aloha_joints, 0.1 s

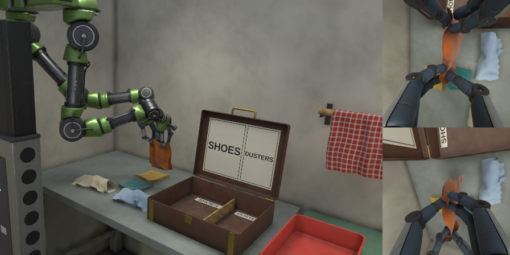R joints 33 -13 122 33 -61 145, 458 -368 1066, 30 4 -95, -95 1 -30, 0, tips 0 -8 146, 12 11 146, -12 7 148. L joints -50 34 66 25 -107 50, 457 -274 1066, 29 -21 -93, -96 0 -29, 0, tips 0 7 143, 12 -8 147, -12 -12 145. Torso joints 818. Base. Camera -780 -1379 1532, 80 56 -23, 58 -81 5
[-0.868, 0.595, 1.160, 0.436, -1.871, 0.869, 0.00, 0.000, 0.007, 0.143, 0.012, -0.008, 0.147, -0.012, -0.012, 0.145, 0.572, -0.233, 2.126, 0.583, -1.060, 2.525, 0.00, 0.000, -0.008, 0.146, 0.012, 0.011, 0.146, -0.012, 0.007, 0.148, 0.818, 0.000, 0.000, 0.000]

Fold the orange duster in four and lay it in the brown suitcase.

[-0.869, 0.599, 1.154, 0.435, -1.869, 0.869, 0.00, 0.000, -0.002, 0.140, 0.012, 0.003, 0.142, -0.012, -0.006, 0.143, 0.576, -0.231, 2.123, 0.587, -1.062, 2.522, 0.00, 0.000, 0.007, 0.139, 0.012, 0.004, 0.143, -0.012, -0.008, 0.141, 0.818, 0.000, -0.003, 0.000]
